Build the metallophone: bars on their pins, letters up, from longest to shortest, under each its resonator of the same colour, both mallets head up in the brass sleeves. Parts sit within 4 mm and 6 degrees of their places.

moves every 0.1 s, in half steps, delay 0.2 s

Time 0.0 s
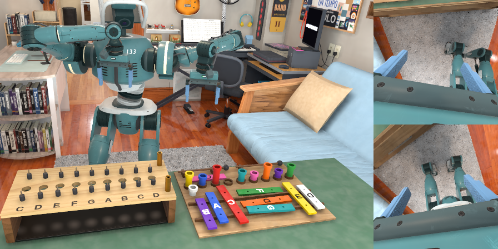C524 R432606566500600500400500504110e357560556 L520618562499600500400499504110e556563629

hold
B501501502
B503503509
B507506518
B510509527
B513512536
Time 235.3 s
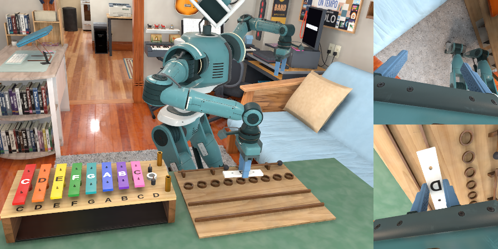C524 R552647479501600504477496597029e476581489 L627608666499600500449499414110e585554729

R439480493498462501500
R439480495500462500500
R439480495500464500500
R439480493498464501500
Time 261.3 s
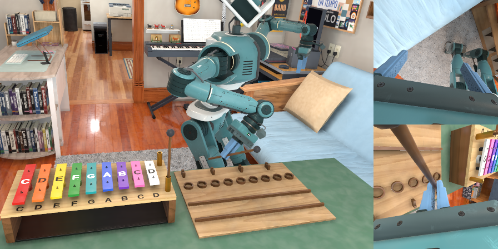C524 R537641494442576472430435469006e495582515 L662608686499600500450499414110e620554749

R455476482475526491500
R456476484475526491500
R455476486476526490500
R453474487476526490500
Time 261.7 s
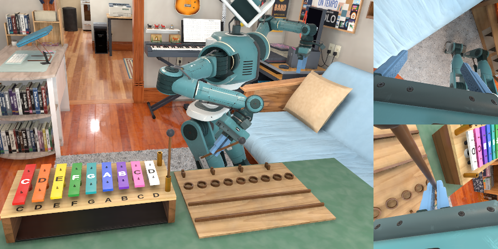C524 R527636490441575469422438496006e486583522 L662608686499600500450499414110e620554749

R452474490475526491500e462498533
R453476492475526491500e464486533
R452476494475526491500e467476536 Le500500500
R451474497476524490500e468470537 Le500502500
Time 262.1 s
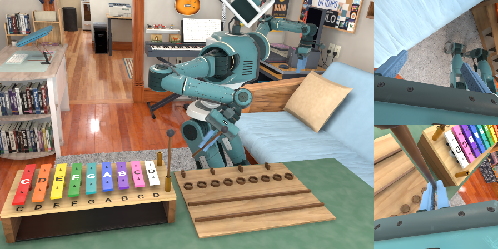C524 R516630487441573467419446524006e478582529 L662608686499600500450499414110e620554749

R452474499476524490500e469468539
R452474499475526491500e474466537
R451476501475526491500e474460541
R451478503476526489500e479460542
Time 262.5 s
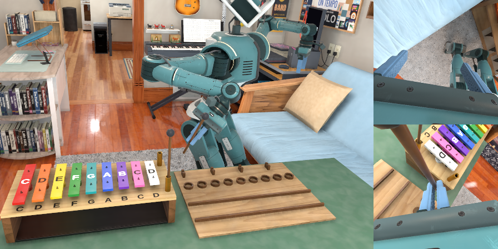C524 R505624487439571465423459549006e471575538 L662608686499600500450499414110e620554749

R450478506476526489500e478458546
R449482508476526490500e483452546
R448486511475526491500e485458547
R450488510475524491500
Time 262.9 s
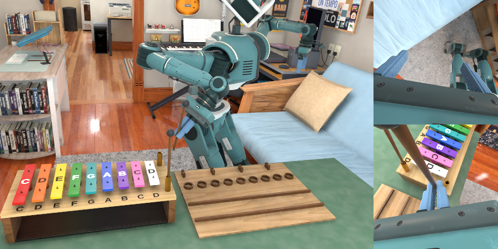C524 R494620488438570464432476570006e466565548 L662608686499600500450499414110e620554749

R453492511479522492500
R459498511481522491500
R473508507484518494500
R486516504490512496500
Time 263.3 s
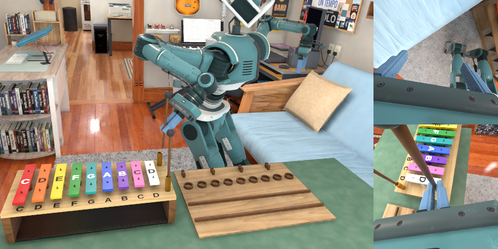C524 R484618490436568463445494583006e463562558 L662608686499600500450499414110e620554749

R496510502495506498500
hold
R500500500
hold
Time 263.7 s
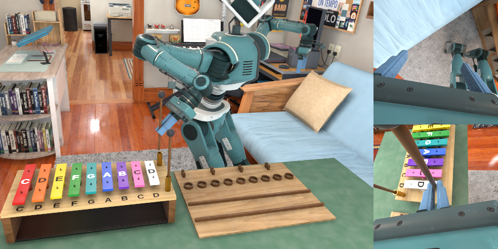C524 R482620491436567463450499587006e462563558 L662608686499600500450499414110e620554749

R500502500
R503510501
R504516500500498500500
R504518498
R500520500e501510493
R500526500
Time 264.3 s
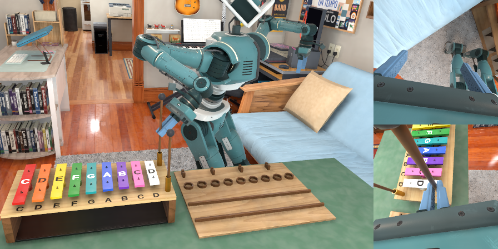C524 R483622491436567463449499586006e463563557 L662608686499600500450499414110e620554749

R500534500
R500540500
R500538500
R500532500
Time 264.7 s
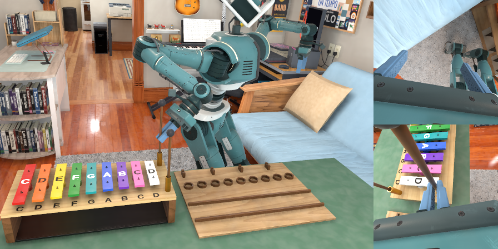C524 R483629491436567463449499586006e463565555 L662608686499600500450499414110e620554749

R500524500e499510494
R500512500
hold
hold
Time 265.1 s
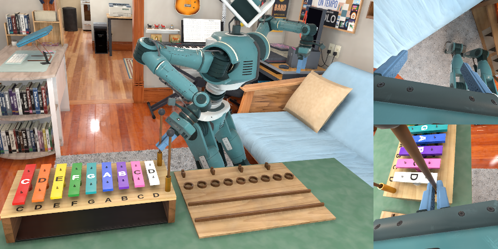C524 R482635491436567463449499586006e464566553 L662608686499600500450499414110e620554749

R502502499500500500512
hold
hold
hold
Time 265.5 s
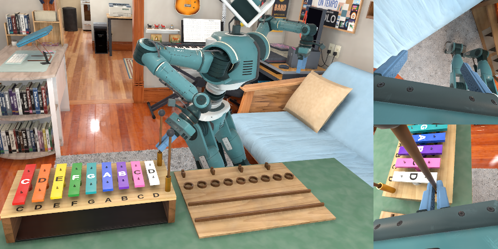C524 R483636491436567463449499586015e464566552 L662608686499600500450499414110e620554749

R504492505500500500532
R515482509
R529472516
R540460522
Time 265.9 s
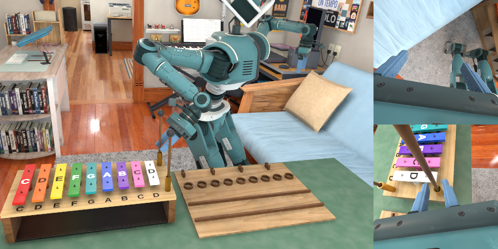C524 R484634492436567463449499586036e464566553 L662608686499600500450499414110e620554749

R546452526
R549446529e516472482
R547448528e524454479
R541458524e519458483
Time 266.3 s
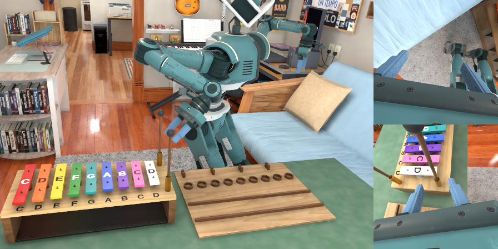C524 R494623497436567463449500586050e465563551 L662608686499600500450499414110e620554749

R526474515e514478487
R511490506
hold
hold
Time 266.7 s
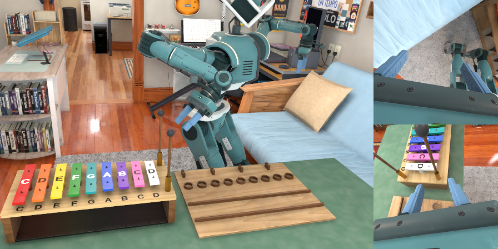C524 R500617501436567463449499586050e468557548 L662608686499600500450499414110e620554749

hold
hold
hold
hold
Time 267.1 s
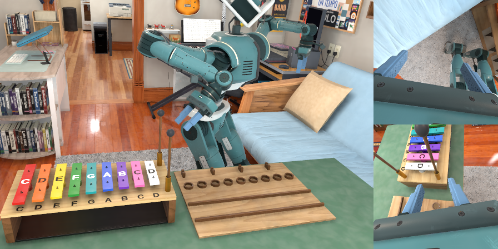C524 R500617501436567463450499586050e469558548 L662608686499600500450499414110e620554749

hold
hold
hold
hold
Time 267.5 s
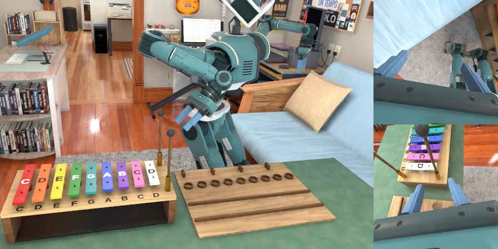C524 R500617501436567463450499586050e469558548 L662608686499600500450499414110e620554749

done
